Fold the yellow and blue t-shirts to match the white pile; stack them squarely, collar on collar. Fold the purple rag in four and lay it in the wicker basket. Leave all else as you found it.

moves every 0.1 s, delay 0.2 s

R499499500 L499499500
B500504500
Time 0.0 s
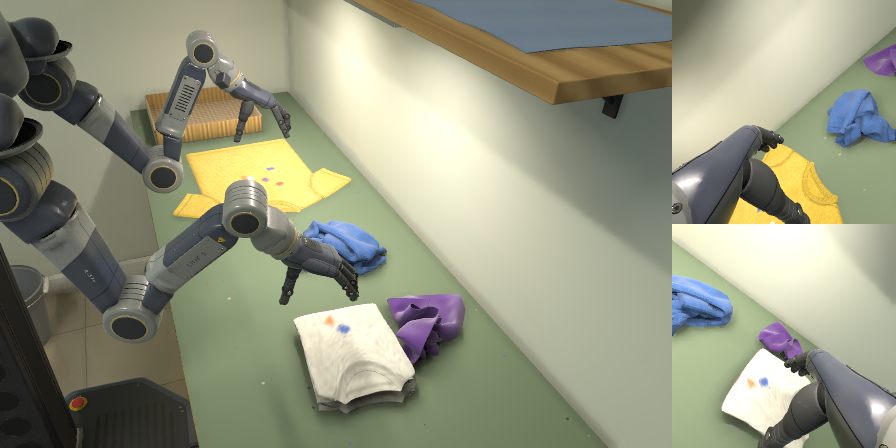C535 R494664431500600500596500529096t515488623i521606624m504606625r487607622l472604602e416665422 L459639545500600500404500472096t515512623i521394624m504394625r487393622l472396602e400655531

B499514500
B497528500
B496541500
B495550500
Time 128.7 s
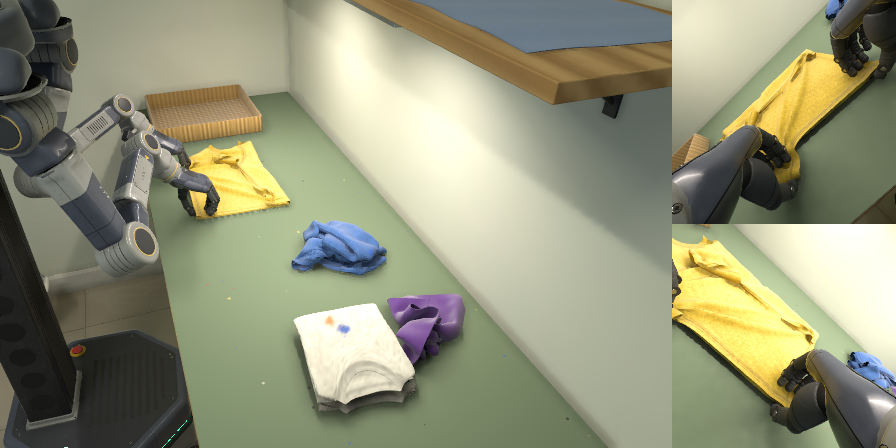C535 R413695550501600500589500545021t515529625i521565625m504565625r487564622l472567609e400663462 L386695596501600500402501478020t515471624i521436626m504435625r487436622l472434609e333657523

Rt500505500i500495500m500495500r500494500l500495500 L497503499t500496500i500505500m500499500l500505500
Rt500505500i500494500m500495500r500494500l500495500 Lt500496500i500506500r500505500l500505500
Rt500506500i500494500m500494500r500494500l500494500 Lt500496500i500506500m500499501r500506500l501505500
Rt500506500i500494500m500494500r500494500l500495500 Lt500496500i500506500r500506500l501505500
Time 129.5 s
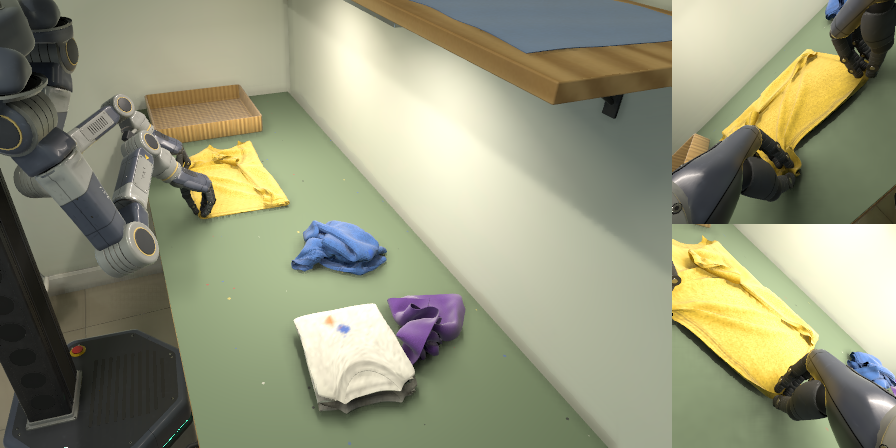C535 R413695550501600500589500545000t516540625i521554627m504553626r487550621l472554609e400663462 L385695596501600500402501478008t515463625i522447626m504434625r487449622l472446609e333657523

Rt500504499i499495499m500499500 Lt500492500i499503499
Rt500510497i499493498m500498499 Lr500499500l500501500
Rt501517495i499490497m501495498 Lt501492497i499506498m500501500r500495500l501495500
Rt501518495i499489496m501494498 Lt502486495i499511496m500505500r500498500l500498500
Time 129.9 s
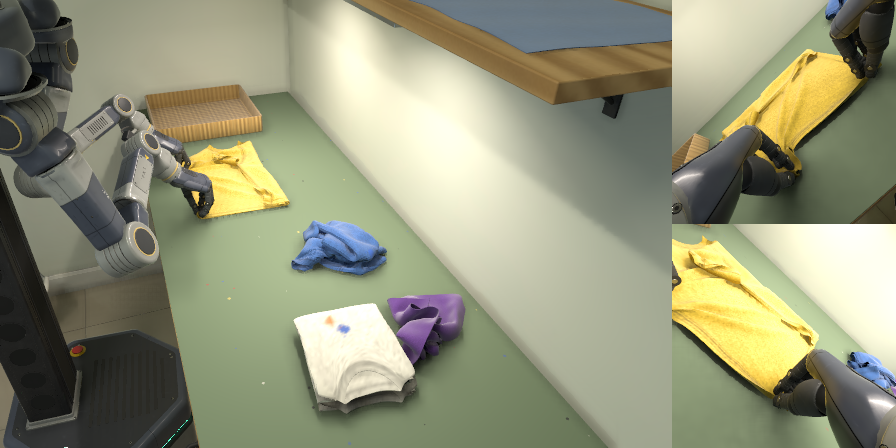C535 R413695550500600500589500545000t515540626i521551626m504551626r487547622l472549609e400663462 L385695596501600500402501478005t514461626i521447626m504434625r487453621l472451609e333657523

Lt502484494i499513495l500499500
Rt501518494
hold
hold
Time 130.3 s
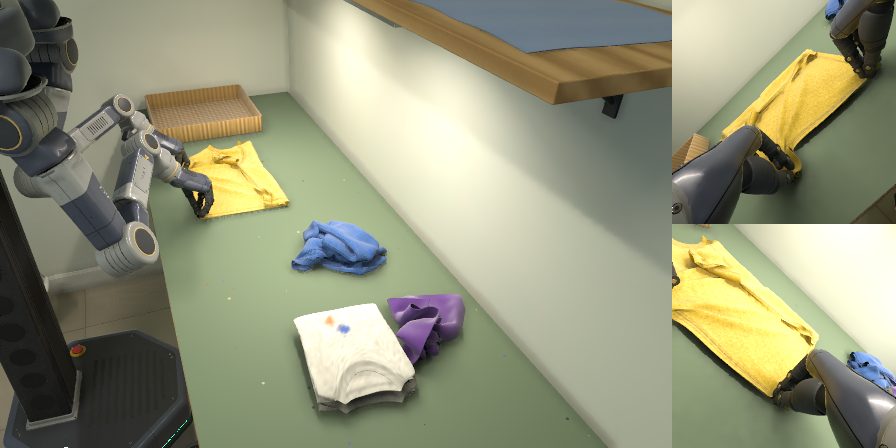C535 R413695550500600500589500545000t515541626i522547625m504550626r487547622l472549609e400663462 L385695596501600500402501478002t513459625i522447626m504437625r487451621l472449609e333657523

hold
L496499501t503483494m500503499
L494495502i498513495
L492491504
L490489505500499500500
L487490506500497499500
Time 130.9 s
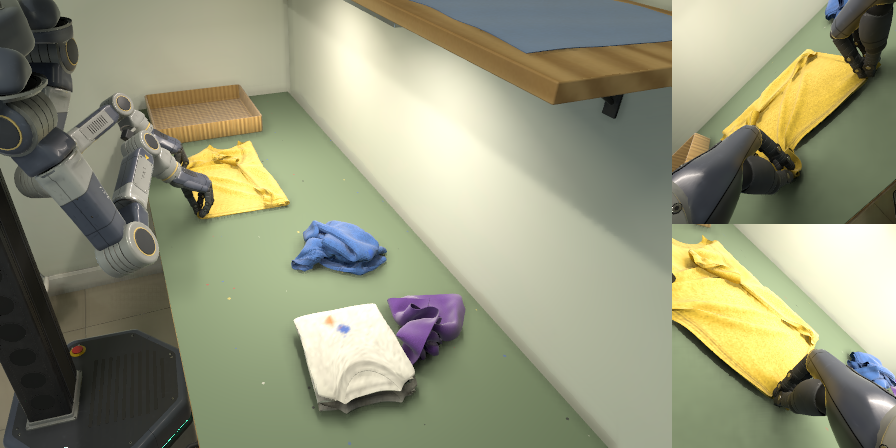C535 R413695550500600500589500545000t514541626i522547625m504550626r487547622l472549609e400663462 L384693596500600500402500478000t513458625i523448626m504439624r487451621l472449609e334658524

L485492508500496499500
L484494509500496499500
L483495510501496499500
L483496511501495499500
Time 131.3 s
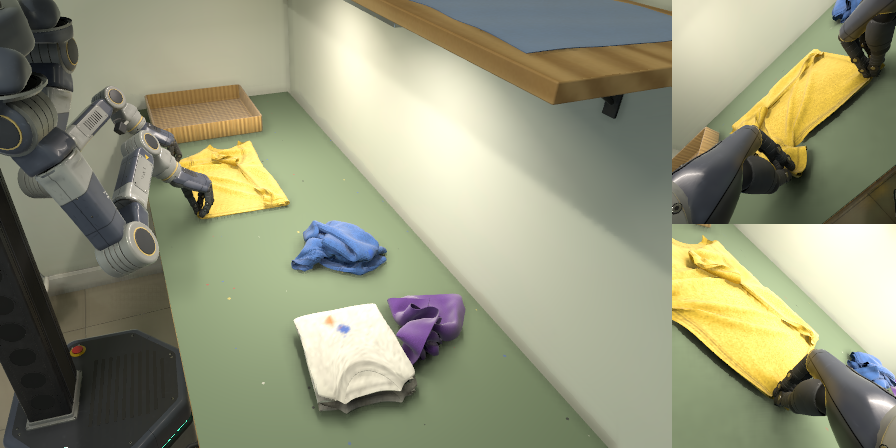C535 R413695550500600500589500545000t514541626i522548625m504550626r487547622l472549609e400663462 L378689599502600500403502474000t512456624i523448626m504439624r487451621l472449609e336659525

L484497511500495499500e510503505
L485497511500496499500
L486498512500496498500
L487498513501495498500
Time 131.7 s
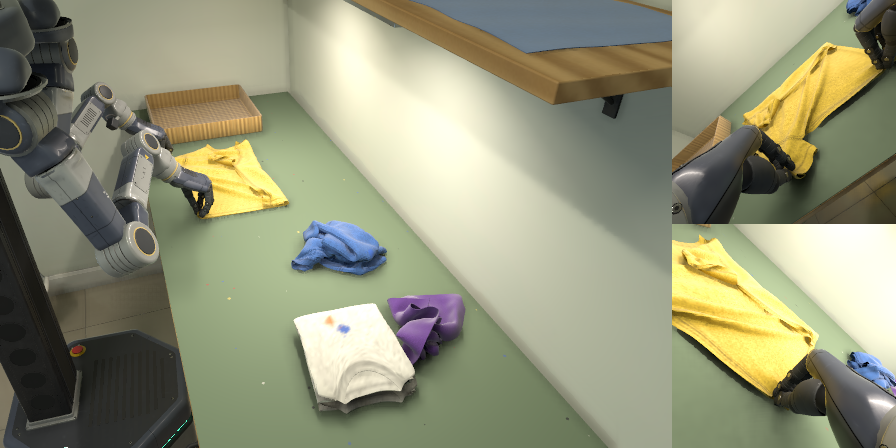C535 R413695550500600500589500545000t514541626i522548625m504550626r487547622l472549609e400663462 L371688604504600501406504467000t512456624i523448626m504439624r487451621l472449609e339660527

L488499513501495499500
L490499511501496499500
L493499508500497499500
L496499504500498500500
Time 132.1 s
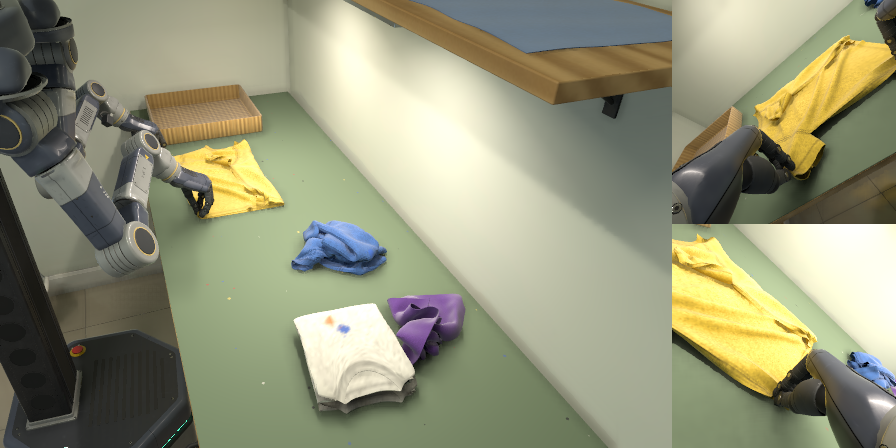C535 R413695550500600500589500545000t514541626i522548625m504550626r487547622l472549609e400663462 L366687610506600502408506461000t511456624i523448626m504439624r487451621l472449609e341662531

hold
L499500500
hold
hold
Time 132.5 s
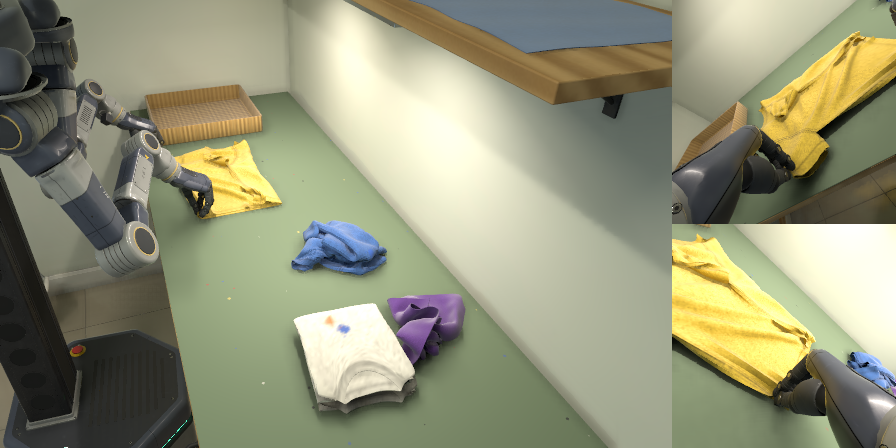C535 R413695550500600500589500545000t514541626i522548625m504550626r487547622l472549609e400663462 L365687612506600503409507458000t511455624i523448626m504440624r487451621l472449609e341663532

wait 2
L500500500
hold
L499500500
hold
L499500500
R500500500t502519494m500494497 L500497501
R500497500500500501500i498492497 L501492502500501500500
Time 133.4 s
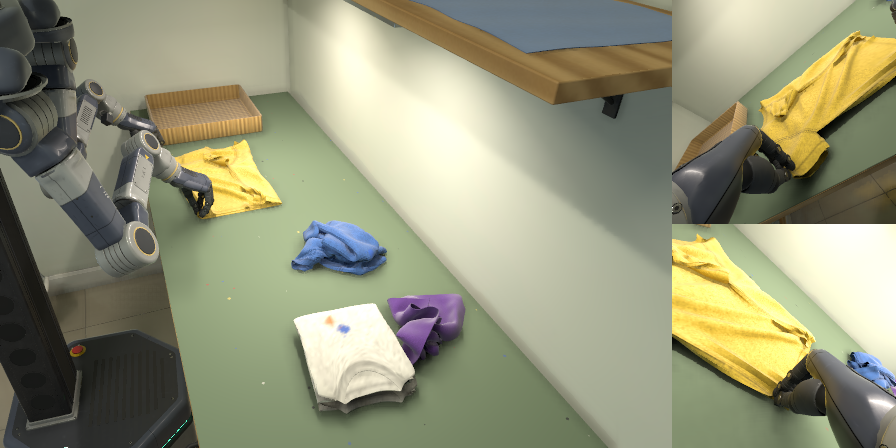C535 R413695550500600500589500545000t514541626i522548625m504550626r487547622l472549609e400663462 L365687612506600503409507458000t511455624i523448626m504440624r487451621l472449609e341663532

R500494500 L503487503499502501500
R500491500499499501500 L506482504499502503500
R500490500499498501500 L508480505499502503500
R500490500500498501500 L509480505499502502500
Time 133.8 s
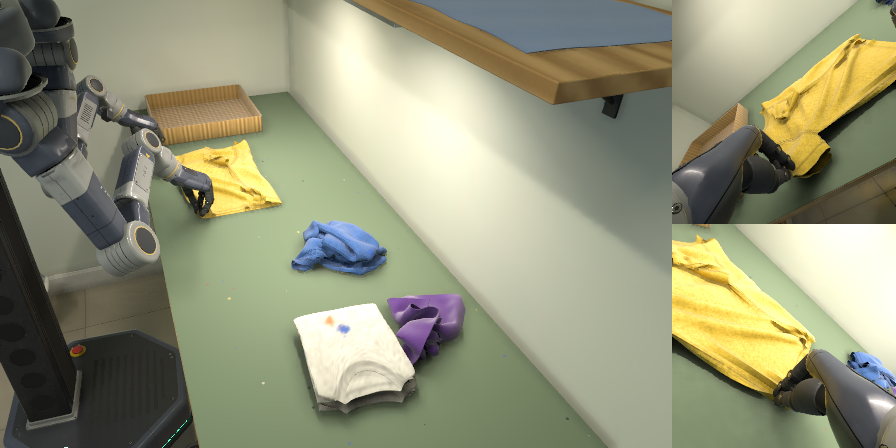C535 R413694550499600500589501545000t514542626i521548625m503550626r487547622l472549609e401663463 L366683613505600502408505460000t511455624i523448626m504440624r487451621l472449609e338666538

R501491500499498501500t503519494 L510483506499502503500
R502493500499499502500 L512486506499503503500
R504494501499499502500 L514488506499503502500
R507493502498499502500 L516488506499502502500
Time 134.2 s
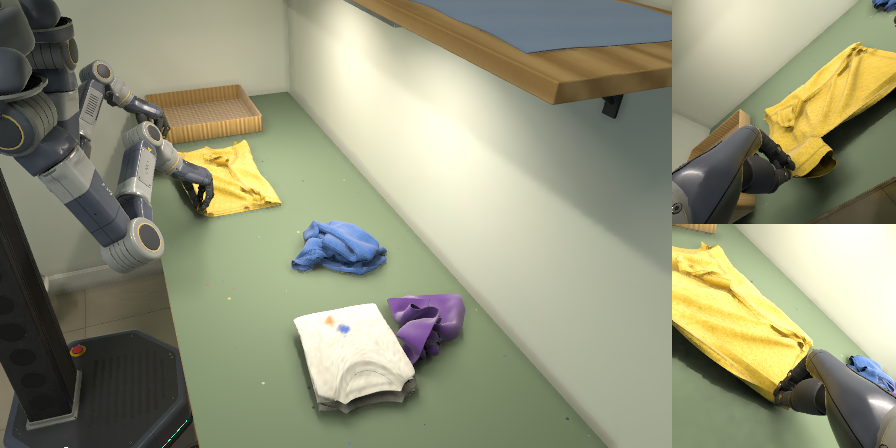C535 R414689550497600498588503548000t514542626i521548625m503550626r487547622l472549609e403661464 L371675616500600500407500463000t511455624i523448626m504440624r487451621l472449609e334671553

R508494502498499503500 L517489507499502502500
R510494503499499503500 L519490507499503502500
R511495503499499503500 L520491507499503502500
R511496503498499503500e512491505 L520493507499503502500
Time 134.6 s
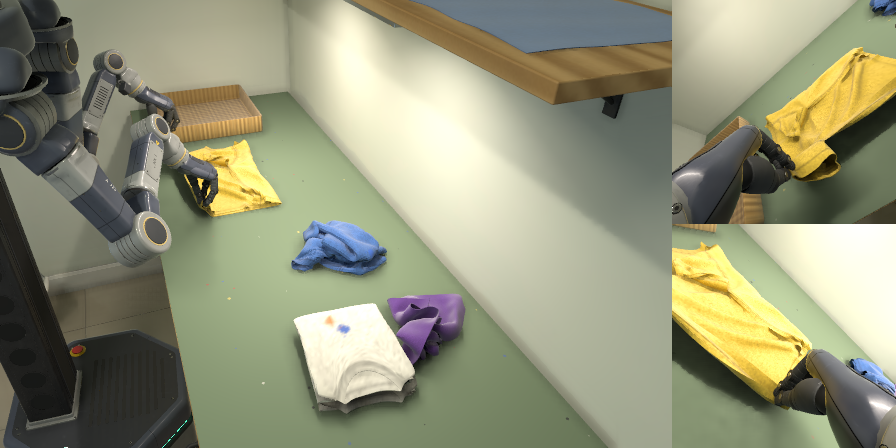C535 R417687551493600496587508549000t514542626i521549625m503550626r487547622l472549609e407659467 L378670619496600499406496467000t511455624i523448626m504440624r487451621l472449609e332673569

R510497503498499503500 L520495507499502502500
R510498503499499502500 L520497507499502502500
R509499503499499502500 L520499507500502502500e502495526
R508500502499499503500 L520502506500502503500e503495523
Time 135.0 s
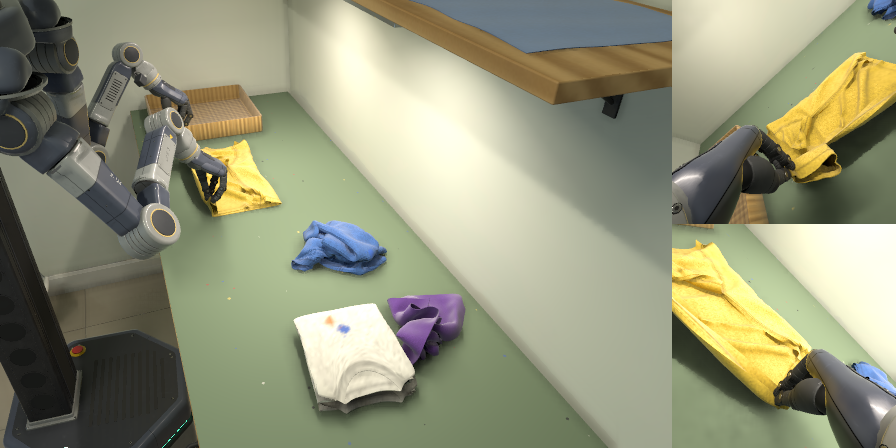C535 R422686553489599493585514550000t514542626i521549625m503550627r487547622l472549609e411656469 L388668622492600497405491471000t511455624i523448626m504440624r487451621l472449609e334671583

R508500502499499502500 L519504506499502503500
R508501503499499502500 L520505506499502503500
R508502502499499502500 L520507506500502503500
R508502502499499502500 L519508506500502502500
